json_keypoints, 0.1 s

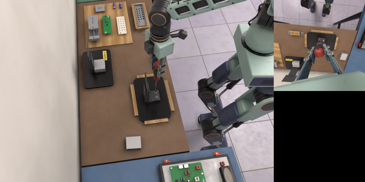R 445 121 999, 0 0 -100, -49 87 0, 31. Base. Camera 497 722 1809, 3 -52 -85, -100 -2 -2
{"arm": {"points": [445.2, 121.3, 1118.6, 457.3, 98.9, 998.7, 432.5, 143.1, 998.6]}, "base": [0.0, 0.0, 0.000]}

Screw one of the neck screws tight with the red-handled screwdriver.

{"arm": {"points": [445.3, 122.0, 1122.0, 452.3, 114.8, 1002.0, 437.8, 128.6, 1002.0]}, "base": [-0.1, 0.0, 0.000]}
